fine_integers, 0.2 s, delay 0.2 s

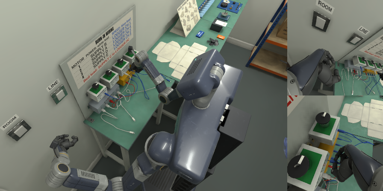R 581 -325 202, 47 38 -79, -4 -89 -45, 0, tips 17 36 106, 19 56 109, 7 45 63, -11 43 56, -22 41 51. L 495 313 372, 8 -87 -48, -94 -23 26, 11, tips 17 -28 106, 17 -66 108, 7 -43 74, -10 -40 66, -21 -39 60. Base. Camera 30 464 1216, 28 -51 -81, -86 -51 2
58093,-32494,20159,-26100,2088,-6408,0,1685,3562,10599,1944,5563,10860,662,4459,6286,-1051,4265,5567,-2181,4150,5057,49532,31332,37155,18172,-12145,8167,1104,1736,-2824,10623,1740,-6567,10762,667,-4289,7404,-993,-4026,6583,-2128,-3885,5970,0,0,0

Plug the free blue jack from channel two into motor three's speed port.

59121,-32298,20137,-26113,2047,-6414,24,2183,5814,9054,2383,3303,9100,662,4381,6347,-1001,4274,5558,-2101,4065,5136,49573,31435,37103,18165,-12134,8167,1110,1723,-2788,10622,1728,-6554,10762,664,-4292,7415,-999,-4022,6569,-2100,-3880,5978,7,6,4
